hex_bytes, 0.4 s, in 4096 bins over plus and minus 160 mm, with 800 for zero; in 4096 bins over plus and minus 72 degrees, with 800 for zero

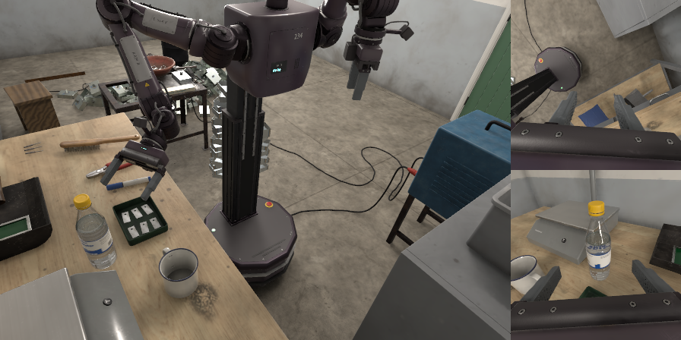R -292 561 603, -35 38 -86, -93 -2 37, 110. L 276 342 775, 0 100 0, -2 0 -100, 57. Camera 718, 4 63 78, 100 -6 0

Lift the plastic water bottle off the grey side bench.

7C183B8297ED8328200007EB81980D8028039E9824
